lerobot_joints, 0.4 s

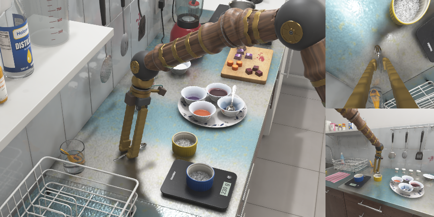R joints -27 35 91 16 52 -85, 822 485 883, -5 22 -98, -98 -21 0, 24. Camera -357 951 1951, 73 -37 -58, -44 -90 2
{"j1.pos": -27.0, "j2.pos": 35.3, "j3.pos": 90.9, "j4.pos": 15.9, "j5.pos": 51.5, "j6.pos": -84.9, "grip.pos": 17}

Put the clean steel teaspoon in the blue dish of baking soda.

{"j1.pos": -26.8, "j2.pos": 35.4, "j3.pos": 91.0, "j4.pos": 16.6, "j5.pos": 51.4, "j6.pos": -85.5, "grip.pos": 10}
